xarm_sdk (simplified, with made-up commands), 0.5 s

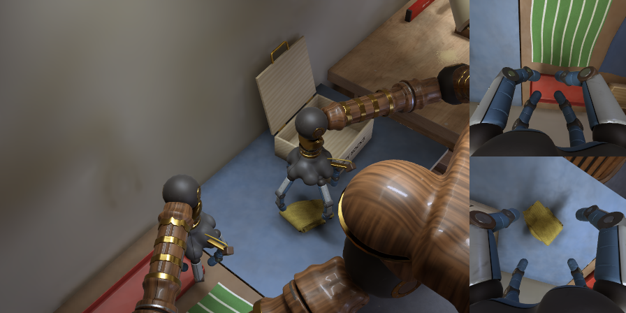R 514 -125 135, 0 0 -100, 32 95 0, 150, tips 0 -85 179, 84 0 179, 0 85 179, -85 0 179. L 554 268 200, 0 0 -100, -81 59 0, 48, tips 0 34 179, 34 0 179, 0 -34 179, -33 0 179. Base. Camera -127 717 1471, 50 -45 -74, -72 -69 -7
right.set_servo_cartesian([514.4, -124.8, 135.1, -179.9, 0.1, 161.5])
right.set_gripper_position(651)
right.move_thumb(0.0, -84.6, 179.0)
right.move_index(84.4, -0.2, 179.3)
right.move_middle(0.0, 84.6, 179.3)
right.move_ring(-84.9, 0.0, 178.7)
left.set_servo_cartesian([553.9, 267.5, 199.8, 179.9, -0.2, -126.1])
left.set_gripper_position(208)
left.move_thumb(0.0, 33.5, 178.9)
left.move_index(33.9, -0.1, 178.9)
left.move_middle(0.1, -33.9, 179.1)
left.move_ring(-33.3, 0.0, 178.9)
base.move(0.0, 0.0, 0.0)

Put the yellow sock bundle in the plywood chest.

right.set_servo_cartesian([520.2, -130.3, 113.0, -179.9, 0.1, 161.6])
right.set_gripper_position(700)
right.move_thumb(0.0, -91.6, 179.0)
right.move_index(91.4, -0.2, 179.3)
right.move_middle(0.0, 91.6, 179.3)
right.move_ring(-91.4, 0.0, 178.7)
left.set_servo_cartesian([553.5, 266.7, 199.9, 179.9, -0.2, -126.2])
left.move_thumb(0.0, 33.4, 178.9)
left.move_index(33.3, -0.1, 179.0)
left.move_middle(0.1, -33.3, 179.0)
left.move_ring(-33.4, 0.0, 178.8)
base.move(0.0, 0.1, 0.0)
